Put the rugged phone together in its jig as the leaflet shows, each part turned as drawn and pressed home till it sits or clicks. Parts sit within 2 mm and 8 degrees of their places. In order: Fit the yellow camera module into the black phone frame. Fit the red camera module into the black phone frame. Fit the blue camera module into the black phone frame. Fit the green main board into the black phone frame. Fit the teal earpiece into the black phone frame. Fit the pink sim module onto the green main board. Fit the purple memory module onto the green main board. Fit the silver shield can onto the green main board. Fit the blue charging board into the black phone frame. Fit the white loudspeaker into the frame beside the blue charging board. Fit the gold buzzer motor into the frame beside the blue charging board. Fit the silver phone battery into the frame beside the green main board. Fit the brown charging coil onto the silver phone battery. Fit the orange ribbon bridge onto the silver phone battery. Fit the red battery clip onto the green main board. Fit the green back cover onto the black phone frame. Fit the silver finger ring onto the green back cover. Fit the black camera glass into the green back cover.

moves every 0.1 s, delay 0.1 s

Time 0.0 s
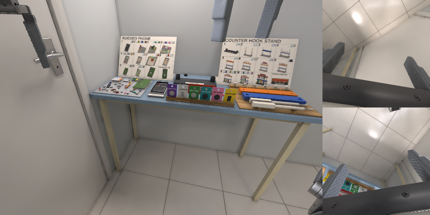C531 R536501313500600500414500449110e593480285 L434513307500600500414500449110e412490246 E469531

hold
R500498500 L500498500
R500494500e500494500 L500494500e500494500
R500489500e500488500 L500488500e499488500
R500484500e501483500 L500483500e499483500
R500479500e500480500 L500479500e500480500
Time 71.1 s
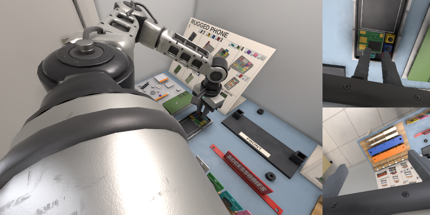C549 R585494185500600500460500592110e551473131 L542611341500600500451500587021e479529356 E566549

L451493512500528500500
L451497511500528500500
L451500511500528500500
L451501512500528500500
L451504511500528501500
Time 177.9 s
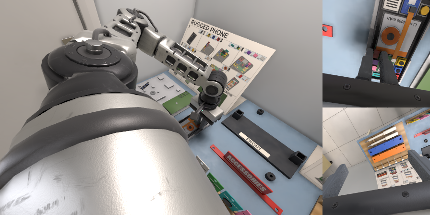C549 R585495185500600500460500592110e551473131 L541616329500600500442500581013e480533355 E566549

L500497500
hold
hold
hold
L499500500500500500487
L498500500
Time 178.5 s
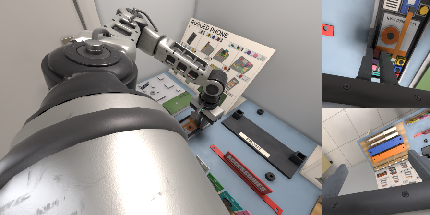C549 R585495185500600500460500592110e551473131 L541615329500600500442500581013e480533355 E566549

hold
hold
L500501501
L500502501
L500503500
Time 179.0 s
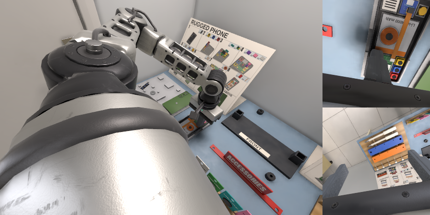C549 R585495185500600500460500592110e551473131 L541615330500600500442500581000e479533355 E566549

L500503499
L500503500
hold
L500503500
L500502500
L500500500
L500497500
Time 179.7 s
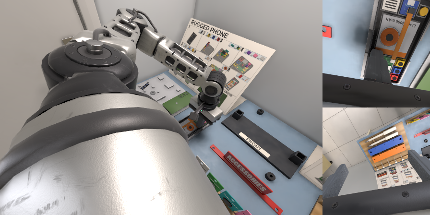C549 R585495185500600500460500592110e551473131 L541616329500600500442500581000e479533356 E566549

L500494500
L500492500
L500495500
hold
hold
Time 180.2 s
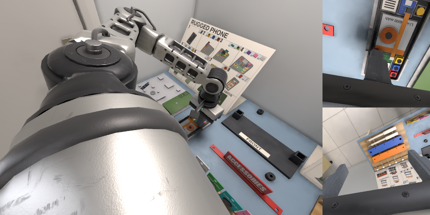C549 R585495185500600500460500592110e551473131 L541613329500600500442500581000e479532356 E566549

L497496508500500500540
L492493517500500500540
L487492529500500500540
L483493538500500500540
L481497542500500500534
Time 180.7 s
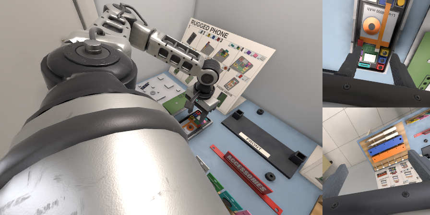C549 R585495185500600500460500592110e551473131 L536611339500600500442500581067e472530355 E566549

L480501543
L480506542
L482510540
L486512531500499501500
L491510520
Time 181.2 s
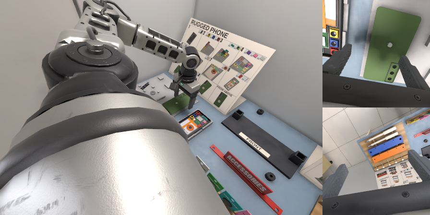C549 R585495185500600500460500592110e551473131 L526613362500600500441500581087e461528353 E566549

L496506509
hold
L500500500
hold
L500501500
L500504500
L500507500
